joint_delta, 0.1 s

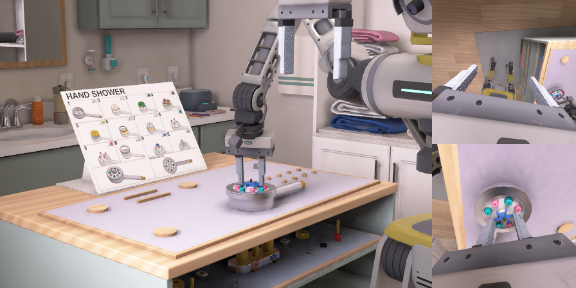R joints 15 133 -60 138 -91 48 157, 144 -463 75, -17 -17 -97, 70 -71 0, 39. L joints 138 16 -107 80 135 -97 61, 401 44 378, 0 0 -100, 0 -100 0, 110. Torso joints 470. Base. Camera 1066 803 442, -54 -83 -18, -84 54 0

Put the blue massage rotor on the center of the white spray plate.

R500500500500500500499510 B500500500
